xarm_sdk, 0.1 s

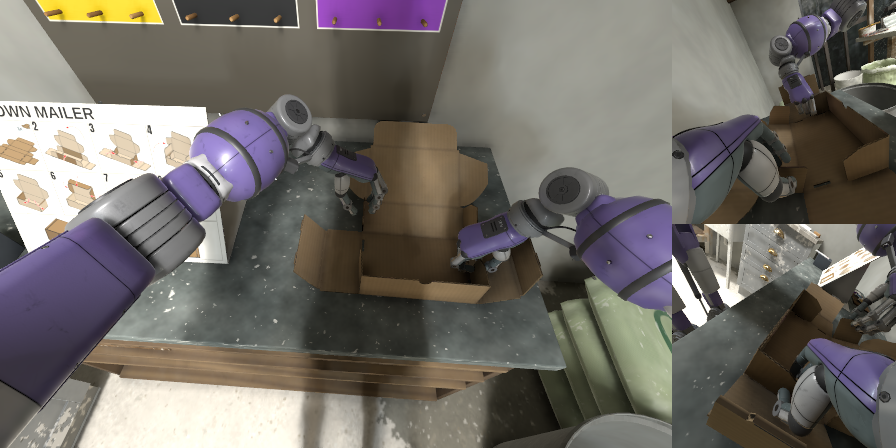R 414 -281 15, -8 -13 -99, 10 99 -14, 0, tips 20 39 105, 19 54 106, 6 45 63, -10 43 55. L 530 -66 77, -23 -17 -96, -4 99 -16, 21, tips 16 -30 123, 21 -66 125, 4 -68 125, -12 -65 122. Base. Head -2 54. Camera 145 -2 558, 58 -2 -81, -3 -100 0
right.set_servo_cartesian([414.1, -281.0, 15.3, -172.2, -3.6, 173.7])
right.set_gripper_position(0)
right.move_thumb(19.8, 39.2, 104.8)
right.move_index(19.2, 53.7, 106.0)
right.move_middle(5.9, 45.1, 62.6)
right.move_ring(-10.1, 43.4, 55.4)
left.set_servo_cartesian([529.5, -66.0, 77.3, -170.2, -13.8, -179.8])
left.set_gripper_position(190)
left.move_thumb(15.7, -30.3, 123.4)
left.move_index(20.9, -65.8, 124.9)
left.move_middle(3.9, -67.8, 124.9)
left.move_ring(-12.2, -65.5, 121.9)
base.move(0.0, 0.0, 0.0)
head.move(-1.6, 54.3)

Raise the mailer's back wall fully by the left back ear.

right.set_servo_cartesian([414.2, -280.9, 11.6, -171.8, -3.2, 173.6])
right.move_thumb(19.7, 58.1, 93.3)
right.move_index(23.2, 35.7, 92.0)
right.move_middle(6.2, 45.4, 62.6)
right.move_ring(-10.0, 43.5, 55.4)
left.set_servo_cartesian([527.0, -65.9, 58.6, -169.8, -12.2, -180.8])
left.set_gripper_position(167)
left.move_thumb(14.6, -30.7, 123.6)
left.move_index(20.9, -63.6, 125.0)
left.move_middle(3.8, -65.6, 125.0)
left.move_ring(-12.2, -64.4, 121.9)
base.move(-0.2, 0.0, 0.0)
